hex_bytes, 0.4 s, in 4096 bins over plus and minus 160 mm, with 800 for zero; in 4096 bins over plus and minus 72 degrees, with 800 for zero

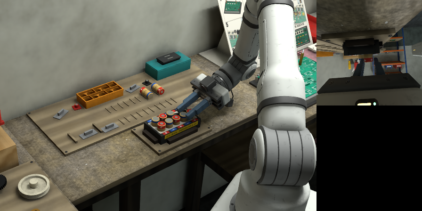R 115 792 1136, -73 37 -57, 62 1 -79, 28. Camera 848, 3 56 83, 100 -5 0

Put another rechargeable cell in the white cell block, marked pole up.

7B47F17DD7FE80D805ABB
